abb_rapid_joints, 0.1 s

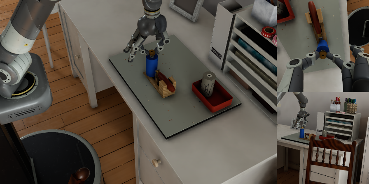R joints 34 29 44 100 -43 71 -171, 600 0 155, 0 0 -100, -98 18 0, 19, tips 0 -22 175, 30 95 176, 0 20 177, -30 102 174. Torso joints 624. Base. Camera 179 -978 1051, 23 64 -73, 93 -36 -2
MoveAbsJ [34.0,29.0,44.2,99.9,-42.7,70.9,-171.2], vmax, fine, tool0;
g_MoveTo 18.8;
Set_thumb [0.0,-22.1,174.8];
Set_index [30.3,94.7,176.2];
Set_middle [0.0,20.0,177.3];
Set_ring [-30.3,101.7,174.1];
Set_torso [623.8];
Set_base [0.0,0.0,0.0];

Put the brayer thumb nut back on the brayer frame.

MoveAbsJ [33.9,29.3,44.0,100.2,-42.7,70.1,-170.6], vmax, fine, tool0;
g_MoveTo 4.0;
Set_thumb [0.0,3.2,162.9];
Set_index [30.3,95.6,175.9];
Set_middle [0.0,-21.1,155.3];
Set_ring [-30.3,108.3,169.7];
